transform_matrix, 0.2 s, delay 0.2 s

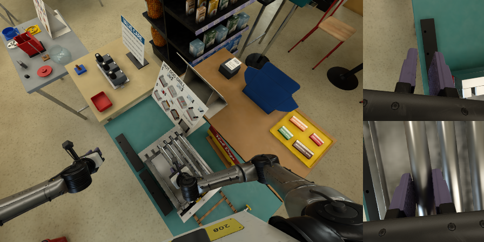R 250 3 167, 54 21 -82, 36 -93 0, 25. L 417 330 300, 62 6 -78, 10 -100 0, 20. Base. Head -17 69. Camera 213 -16 942, 34 -11 -93, -29 -96 0
right matrix: 0.762 0.365 0.535 0.250 0.299 -0.931 0.208 0.003 0.575 0.002 -0.818 0.167; gripper: 0.025
left matrix: 0.781 0.097 0.617 0.417 0.078 -0.995 0.059 0.330 0.620 0.002 -0.784 0.300; gripper: 0.020
base: 0.000 0.000 0.000
head: -0.299 1.202

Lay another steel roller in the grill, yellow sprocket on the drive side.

right matrix: 0.762 0.365 0.535 0.250 0.300 -0.931 0.209 0.003 0.574 0.001 -0.819 0.138; gripper: 0.000
left matrix: 0.781 0.097 0.617 0.417 0.078 -0.995 0.059 0.330 0.620 0.002 -0.785 0.300
